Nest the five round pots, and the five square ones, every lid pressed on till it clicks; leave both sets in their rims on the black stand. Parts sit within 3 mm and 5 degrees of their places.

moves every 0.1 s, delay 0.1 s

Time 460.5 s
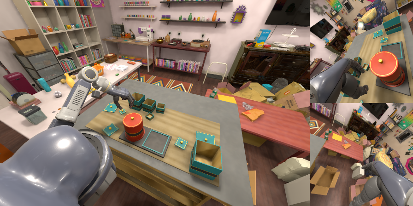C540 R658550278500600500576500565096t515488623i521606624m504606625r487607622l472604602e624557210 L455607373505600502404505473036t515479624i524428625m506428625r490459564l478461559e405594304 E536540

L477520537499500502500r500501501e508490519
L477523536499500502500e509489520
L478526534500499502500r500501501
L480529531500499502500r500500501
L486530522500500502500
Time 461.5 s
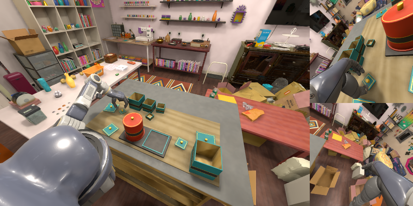C540 R657550278500600500576500565096t515488623i521606624m504606625r487607622l472604602e624556210 L440631396501600500404501473036t515479624i524428625m506428625r490460566l478461559e414591317 E536540

L500500499
hold
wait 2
L499505498t500495500i500505500m500505500
L499511498500500501500
L499512499i500505500m500505500
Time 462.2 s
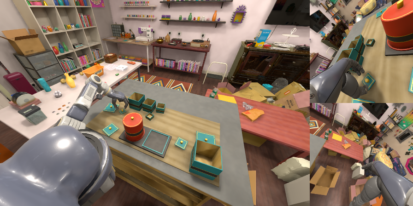C540 R657550278500600500576500565096t515488623i521606624m504606625r487607622l472604602e624556210 L440633396500600500404500473032t515477624i524430625m506430625r490460566l478461559e414592317 E536540

L500510499t500496500i500505500m500505500
L500507499i500505500m500505500
L500505499t500496500i500505500m500505500
Lt500496500i500506500m500505500
Lt500496500i500505500m500505500
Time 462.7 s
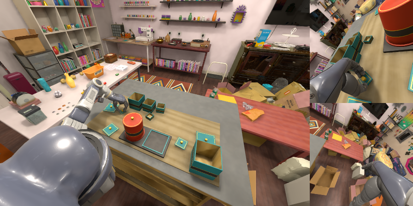C540 R657550278500600500576500565096t515488623i521606624m504606625r487607622l472604602e624556210 L440638396500600500404500473019t515471624i524438626m506438625r490460566l478461559e415593317 E536540

Lt500496500i500506500m500505500
Lt500496500i500506500m500505500
Lt500496500i500506500m500505500
Lt500496500i500506500m500505500
L500498499t500499499i500502499m500501499
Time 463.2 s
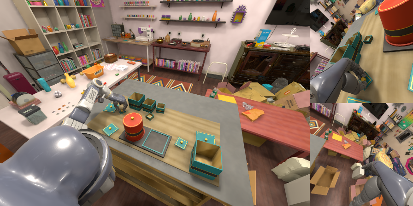C540 R657550278500600500576500565096t515488623i521606624m504606625r487607622l472604602e624556210 L440638396500600500404500473007t515467625i524445626m506444626r490460566l478461559e415593317 E536540

L500496498t500494498i499503498m500502498r500500499
L502488498t501489496i498505497m500504497r500500497l501499498e496494500
L506479497500499500500i499502498l501499497
L519471494500497500500t502490498i500500499m500503499r500500497
L532469490500495500500i500500499r500500497l501500498
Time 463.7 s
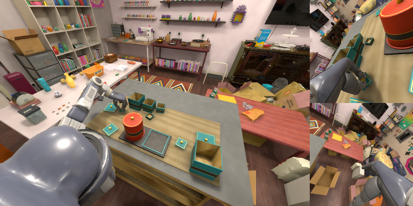C540 R658550278500600500576500565096t515488623i521606624m504606625r487607622l472604602e624556210 L442631395500600500404500471005t514467624i523449626m506445625r490460563l479460557e413591316 E536540

L542474487500494500500i500500499r500500497l500500498
L548482485500493499500i500500499r500500497l500500498e501506496
L551489485500492499500e503507498
L551493485500492500500i500501499r500499497l500499498e506508501
L551498484500492500500e509508504
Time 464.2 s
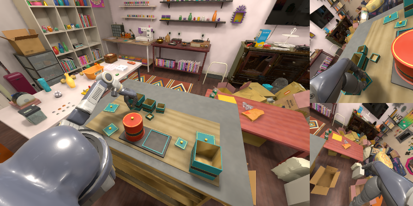C540 R657550278499600500576500565096t515488623i521606624m504606625r487607622l472604602e624557211 L467621389500600500409500459005t515467625i524449626m506445625r490460560l479460554e414595315 E536540

L549501485500492500500e511508505
L542504487500494499500i499500499r499499499l500499498e511507506
L532507490500495499500
L518510494
L505512497
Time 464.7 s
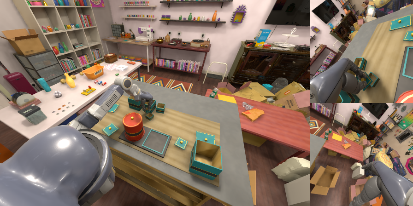C540 R657550278499600500576501565096t515488623i521606624m504606625r487607622l472604602e623556210 L489624383500600500414500449005t515467625i523448626m506445625r490458557l478459551e418599316 E536540

L499510499
L498506499
L499503499
hold
L500501500
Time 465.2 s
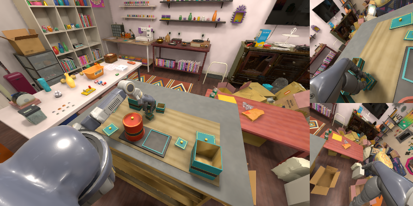C540 R657550278500600500576500565096t515488623i521606624m504606625r487607622l472604602e624556210 L489627382500600500414500449005t515467625i523448626m506445625r490458557l478459551e419601315 E536540

hold
L499499499
hold
hold
hold
L501504500499496500500t503490497i500501499r500499499
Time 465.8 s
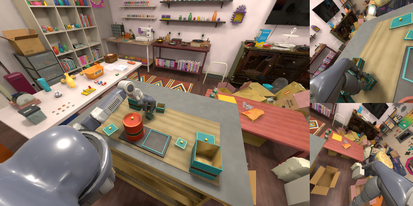C540 R657550278499600500576500565096t515488623i521606624m504606625r487607622l472604602e624556210 L489627383500600500414500449005t515467625i523448626m506445625r490458557l478459551e419601315 E536540

L503507500499493500500
L502509499499495500500
L501508499
L499507500
L499506499
